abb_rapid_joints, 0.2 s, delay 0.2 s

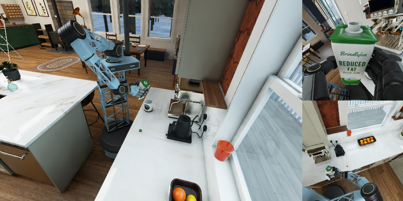R joints 50 63 36 131 32 45 -38, 413 134 262, -25 91 -32, 89 8 -45, 62, tips 0 -45 175, 30 40 178, 0 41 178, -30 41 178. Torso joints 822. Camera 1398 -421 897, -69 46 -56, 53 85 4
MoveAbsJ [50.0,62.7,35.9,130.6,32.5,45.2,-37.9], vmax, fine, tool0;
g_MoveTo 62.0;
Set_thumb [0.0,-44.7,175.4];
Set_index [30.3,40.3,177.7];
Set_middle [0.0,40.6,177.7];
Set_ring [-30.3,41.0,177.9];
Set_torso [822.1];

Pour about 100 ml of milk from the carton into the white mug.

MoveAbsJ [55.1,61.7,36.0,123.7,33.0,49.6,-39.4], vmax, fine, tool0;
g_MoveTo 47.1;
Set_thumb [0.0,-20.9,169.9];
Set_index [30.3,26.2,174.9];
Set_middle [0.0,25.4,174.8];
Set_ring [-30.3,25.6,175.0];
